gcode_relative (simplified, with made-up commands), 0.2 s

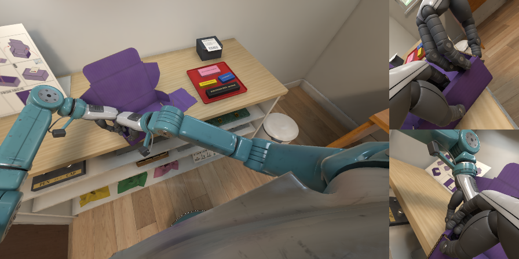R 497 91 70, 16 42 -89, 78 51 38, 22, tips 14 27 124, 21 62 125, 4 65 124. L 560 122 32, -6 -6 -100, -4 100 -6, 8, tips 15 -39 123, 20 -61 124, 4 -63 124. Base. Camera 155 -27 529, 49 -21 -84, -39 -92 0

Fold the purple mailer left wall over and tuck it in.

T1 G91 G1 X0.9 Y-1.4 Z-6.4 A0.0 B0.0 C0.0 S17.9
T1 M100 (thumb) 2.0 -0.4 0.3
T1 M100 (index) 0.2 2.3 -0.2
T2 G91 G1 X0.0 Y0.0 Z0.0 A0.0 B0.0 C0.0 S0.0
T2 M100 (thumb) -0.7 4.9 2.4
T2 M100 (index) 0.3 -2.4 0.9
